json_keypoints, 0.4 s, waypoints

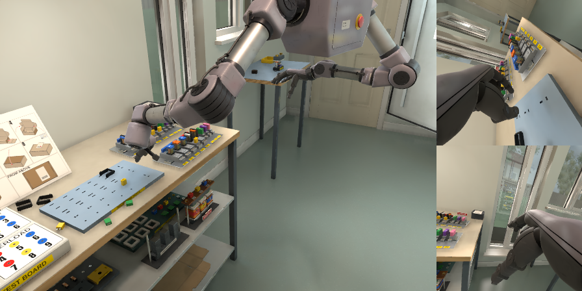R 316 -239 211, 45 39 -81, 89 -17 42, 96, tips 15 -12 123, 26 105 124, 5 106 125, -16 106 122, -40 102 103. L 427 486 97, 57 10 -82, -41 90 -17, 17, tips 15 -24 124, 22 -69 125, 5 -44 74, -11 -40 66, -27 -38 59. Base. Camera -552 1029 655, 65 -62 -44, -70 -71 -3
{"right": {"points": [262.3, -285.5, 308.0, 264.1, -229.5, 187.1, 367.8, -248.9, 235.3], "thumb": [15.0, -12.1, 123.1], "index": [25.9, 105.5, 124.4], "middle": [5.0, 106.4, 125.3], "ring": [-16.1, 106.2, 121.7], "little": [-39.7, 102.0, 103.2]}, "left": {"points": [358.4, 473.7, 195.0, 419.2, 502.9, 94.0, 434.3, 469.4, 100.3], "thumb": [15.1, -24.0, 124.2], "index": [22.5, -69.1, 125.4], "middle": [5.0, -43.5, 74.0], "ring": [-11.3, -40.4, 65.8], "little": [-27.1, -37.8, 59.2]}, "base": [0.0, 0.0, 0.000]}

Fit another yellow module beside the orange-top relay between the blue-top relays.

{"right": {"points": [262.4, -285.4, 308.0, 264.3, -229.6, 187.0, 368.0, -249.0, 235.2], "index": [25.9, 105.4, 124.4], "ring": [-16.1, 106.2, 121.8]}, "left": {"points": [351.4, 560.6, 168.9, 411.4, 590.8, 67.8, 426.3, 557.5, 73.5], "thumb": [14.9, -23.2, 124.2], "middle": [5.0, -42.8, 74.7], "ring": [-11.5, -40.4, 65.9], "little": [-27.4, -38.1, 59.1]}, "base": [0.0, 0.1, 0.000]}
